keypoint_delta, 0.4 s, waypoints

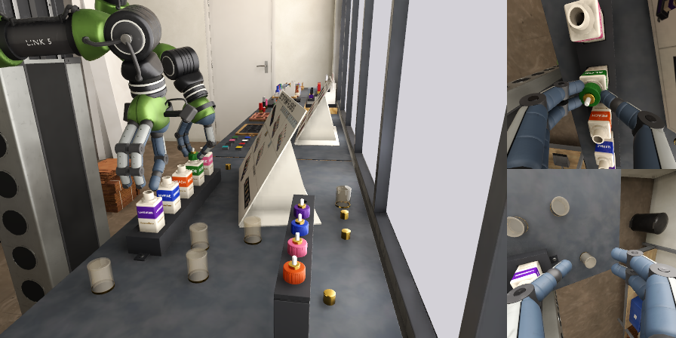R -187 195 541, -7 90 -43, -17 -43 -89, 52, tips 0 -35 145, 12 34 146, -12 34 146. L -167 249 903, -19 98 8, 89 21 -41, 20, tips 0 19 145, 12 -18 146, -12 -19 146. Base. Camera 377, -1 32 95, 100 2 0

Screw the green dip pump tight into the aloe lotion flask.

R500500500501502504500498496t500500500i500500500m500500500 L501500502504501497493500495t500501500i500499500m500499500 B500500500
